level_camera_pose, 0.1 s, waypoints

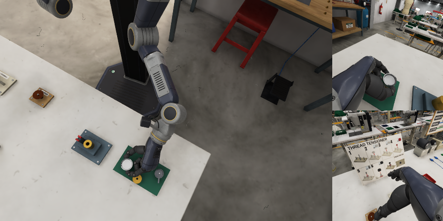R -506 445 364, 23 80 -55, -95 7 -29, 96, tips 15 -12 123, 21 106 124, 4 106 125, -13 107 122, -28 104 102. L -67 678 59, -75 64 -14, -19 -1 98, 20, tips 15 -22 124, 16 -72 125, 6 -44 73, -10 -40 64, -22 -39 58. Base. Camera 724, 9 93 35, 100 -9 0
R374611341523580445405507471096t500500500i500500500m500500500r500500500l500500500 L483670265425564486481499598020t500500500i500500500m500500500r500500500l500500500 B500500500

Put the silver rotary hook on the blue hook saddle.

R373611341523580445405507471096 L483665265424564485481500598006t501488498i502513498m500500497r500500497l501499497
